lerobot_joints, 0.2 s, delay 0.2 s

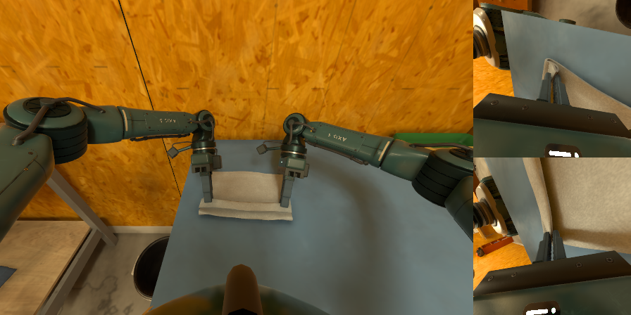R joints 77 27 -88 72 -63 105 -36, 417 -120 830, -65 16 -74, 75 -4 -66, 6. L joints 93 16 -116 64 -42 95 -50, 428 86 830, -66 -12 -74, 75 -4 -66, 7. Torso joints 308. Base. Camera 114 2 1245, 76 2 -65, 2 -100 0
{"right_j1.pos": 77.4, "right_j2.pos": 26.8, "right_j3.pos": -87.6, "right_j4.pos": 71.8, "right_j5.pos": -63.1, "right_j6.pos": 104.8, "right_j7.pos": -36.0, "right_grip.pos": 5, "left_j1.pos": 92.9, "left_j2.pos": 15.7, "left_j3.pos": -116.3, "left_j4.pos": 64.3, "left_j5.pos": -42.2, "left_j6.pos": 94.8, "left_j7.pos": -49.8, "left_grip.pos": 6, "t1.pos": 308.4, "forward.pos": 0.0, "left.pos": 0.0, "turn_left.pos": 0.0}

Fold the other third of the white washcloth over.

{"right_j1.pos": 80.1, "right_j2.pos": 33.4, "right_j3.pos": -87.1, "right_j4.pos": 87.8, "right_j5.pos": -72.1, "right_j6.pos": 94.7, "right_j7.pos": -30.4, "right_grip.pos": 32, "left_j1.pos": 99.7, "left_j2.pos": 22.4, "left_j3.pos": -116.8, "left_j4.pos": 81.8, "left_j5.pos": -51.3, "left_j6.pos": 79.7, "left_j7.pos": -43.3, "left_grip.pos": 32, "t1.pos": 308.4, "forward.pos": 0.1, "left.pos": -0.3, "turn_left.pos": 0.0}
